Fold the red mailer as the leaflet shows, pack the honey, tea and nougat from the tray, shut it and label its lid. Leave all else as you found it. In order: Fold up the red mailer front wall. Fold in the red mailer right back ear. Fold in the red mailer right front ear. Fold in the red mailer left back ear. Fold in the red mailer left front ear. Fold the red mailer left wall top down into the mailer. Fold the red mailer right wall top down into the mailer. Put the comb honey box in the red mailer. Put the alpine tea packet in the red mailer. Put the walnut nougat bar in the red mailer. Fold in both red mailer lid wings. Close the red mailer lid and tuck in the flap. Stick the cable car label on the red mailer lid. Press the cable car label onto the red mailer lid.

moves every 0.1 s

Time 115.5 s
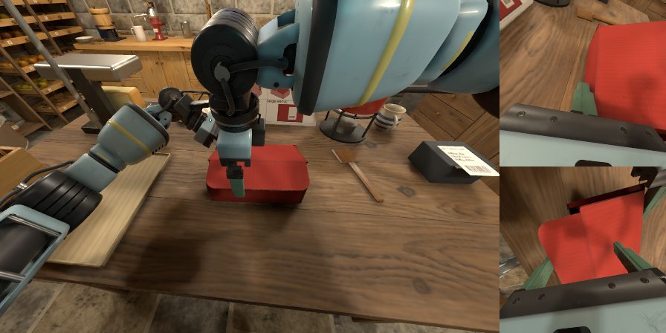C546 R493566311501599513503487599108e569508291 L490583353581559493497491400000e412566289 E500546

R500500508506500500500e500494497
R501501508507500500494
R501502508507500500500
R500502508507500500492
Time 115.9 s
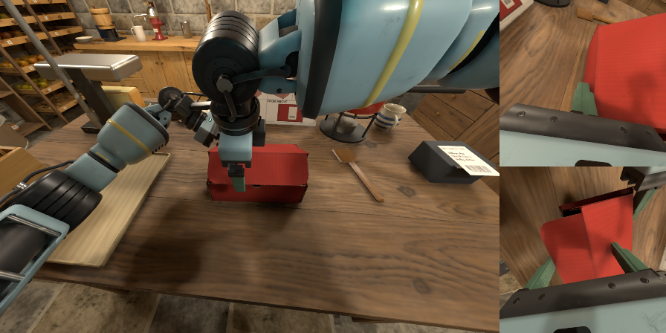C546 R493566314500597523503477597099e569506290 L490583353581559493497491400000e411566289 E500546

R500502508507500499500
R500505506506500499490
R501504508505500500490
R501506507503500500490
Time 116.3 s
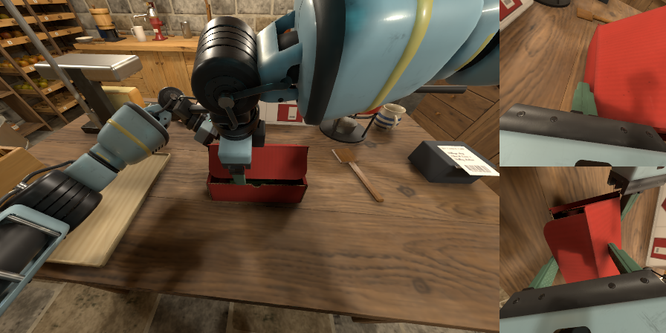C545 R493566317501594533503466594090e569504289 L490583353581559493497492400000e412566290 E500546

R501506508502500500490
R501508508500500500490
R501508508498500500490
R501510508496500500490
